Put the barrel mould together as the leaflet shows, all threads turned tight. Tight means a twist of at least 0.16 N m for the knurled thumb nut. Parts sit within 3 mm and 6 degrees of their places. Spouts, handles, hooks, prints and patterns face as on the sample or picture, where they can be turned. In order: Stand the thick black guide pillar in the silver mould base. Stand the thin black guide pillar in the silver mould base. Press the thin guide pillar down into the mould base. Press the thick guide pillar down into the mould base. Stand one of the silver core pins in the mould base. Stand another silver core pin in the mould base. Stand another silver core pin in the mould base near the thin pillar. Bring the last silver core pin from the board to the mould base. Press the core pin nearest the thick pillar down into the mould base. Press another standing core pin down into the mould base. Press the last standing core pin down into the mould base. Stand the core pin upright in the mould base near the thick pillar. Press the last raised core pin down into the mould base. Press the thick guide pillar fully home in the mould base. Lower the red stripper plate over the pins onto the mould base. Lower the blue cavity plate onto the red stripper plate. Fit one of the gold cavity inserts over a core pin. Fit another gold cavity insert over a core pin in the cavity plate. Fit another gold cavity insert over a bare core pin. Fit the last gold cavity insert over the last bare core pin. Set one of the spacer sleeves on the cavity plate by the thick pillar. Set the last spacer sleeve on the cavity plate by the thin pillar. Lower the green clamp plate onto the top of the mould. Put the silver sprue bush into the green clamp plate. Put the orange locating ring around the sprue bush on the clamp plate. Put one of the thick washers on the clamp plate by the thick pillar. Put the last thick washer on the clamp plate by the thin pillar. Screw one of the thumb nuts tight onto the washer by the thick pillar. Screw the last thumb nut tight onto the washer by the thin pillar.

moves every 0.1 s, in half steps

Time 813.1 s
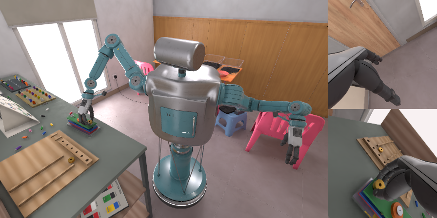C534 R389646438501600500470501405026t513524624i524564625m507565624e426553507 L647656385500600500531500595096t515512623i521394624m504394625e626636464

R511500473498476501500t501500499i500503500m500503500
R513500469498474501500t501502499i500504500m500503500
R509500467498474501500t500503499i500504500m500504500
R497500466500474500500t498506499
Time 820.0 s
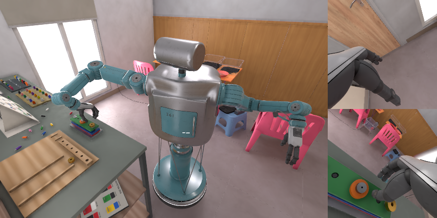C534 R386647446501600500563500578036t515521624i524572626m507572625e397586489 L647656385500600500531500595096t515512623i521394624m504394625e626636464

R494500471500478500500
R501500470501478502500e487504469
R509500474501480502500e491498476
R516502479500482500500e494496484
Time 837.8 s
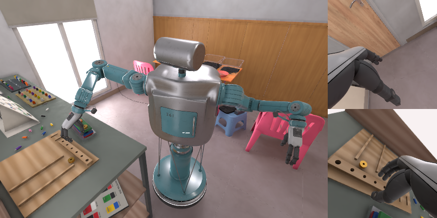C534 R384645405500600500425500434043t515518624i524576625m506576625e401587496 L647656385500600500531500595096t515512623i521394624m504394625e626636464

R498506463500542500500
R499508462500542500500
R498506460500542500500
R498508460500542500500
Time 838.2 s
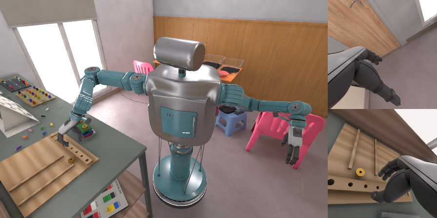C534 R384647398500600500410501456043t515518624i524576625m506576625e394592481 L647656385500600500531500595096t515512623i521394624m504394625e626636464

R498508460500540500500
R498510460500540500500
R500512459501540502500
R498514457501540502500e493522417
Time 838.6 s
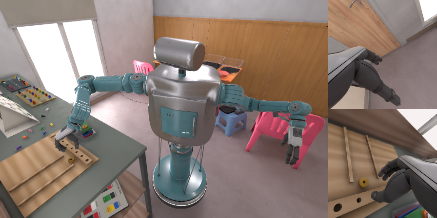C534 R383649388500600500401501489043t515518624i524576625m506576625e390599464 L647656385500600500531500595096t515512623i521394624m504394625e626636464

R499520462500538500500e498516426
R498526470498532501500
R499524483500520500500
R499512493500508500500
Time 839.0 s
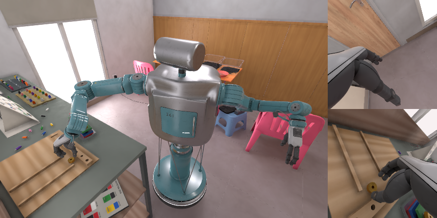C534 R383654382501600500400501509043t515518624i524576625m506576625e390602452 L647656385500600500531500595096t515512623i521394624m504394625e626636464

hold
hold
R500512500500500500500
R500524500
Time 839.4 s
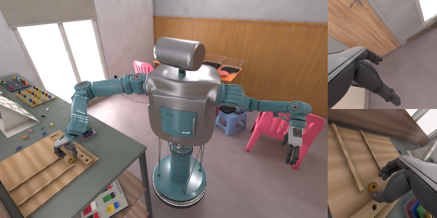C534 R383654382500600500400500509043t515518624i524576625m506576625e390602451 L647656385500600500531500595096t515512623i521394624m504394625e626636464

R500530500
R500530500
R500526500
R500518500
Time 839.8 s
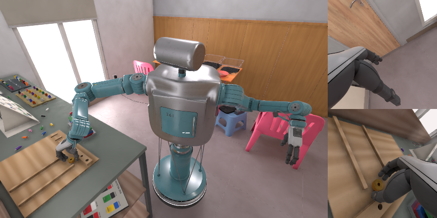C534 R383661382500600500400500509043t515518624i524576625m506576625e391604451 L647656385500600500531500595096t515512623i521394624m504394625e626636464

R500510500
hold
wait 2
Rt500505500i500496500m500495500
hold
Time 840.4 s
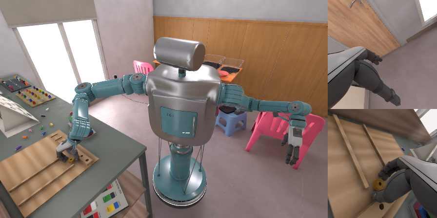C534 R383662382500600500400500509042t515518624i524575625m506575625e391605451 L647656385500600500531500595096t515512623i521394624m504394625e626636464

hold
Rt500504500i500496500m500495500
Rt500503500m500496500
Rt500503500i500496500m500496500
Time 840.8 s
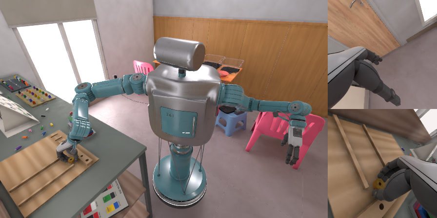C534 R383662382500600500400500509031t515524624i524570625m506569625e391605451 L647656385500600500531500595096t515512623i521394624m504394625e626636464

Rt500504500i500496500m500495500
Rt500504500
Rt500504500i500496500m500495500
Rt500499500i500496500m500501500
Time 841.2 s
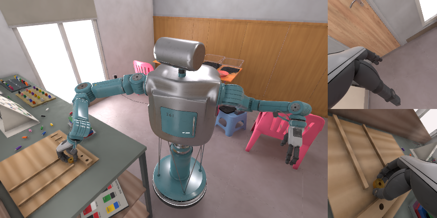C534 R383662382500600500400500509025t515526625i524566625m506565626e391605451 L647656385500600500531500595096t515512623i521394624m504394625e626636464

hold
R500500500t501507499i499500500m500497499
Rt501514497i499498499m500494498
Rt501512497i499499499
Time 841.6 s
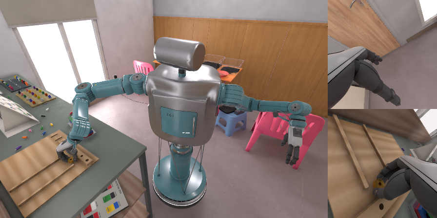C534 R383662382500600500400500509023t515527624i523566625m506565625e391605451 L647656385500600500531500595096t515512623i521394624m504394625e626636464

Rt501511497i500496499
Rm500494498
hold
Rt500510498i499495499
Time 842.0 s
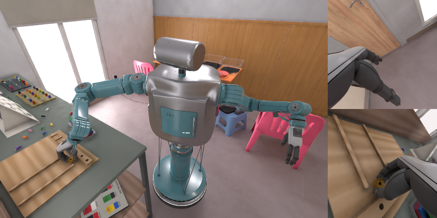C534 R383662382500600500400500509023t516528624i524566625m506565625e391605451 L647656385500600500531500595096t515512623i521394624m504394625e626636464

hold
R500496500
R500490500
R498476501498498501500
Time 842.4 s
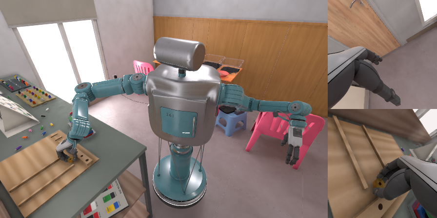C534 R383660382500600500400500509023t515527624i524566625m506565625e391604451 L647656385500600500531500595096t515512623i521394624m504394625e626636464

R500460503500492500500
R496450514501482502500
R488452533501472502500t501512497m500493498
R483460548500464500500t501514496i499494498m500492497
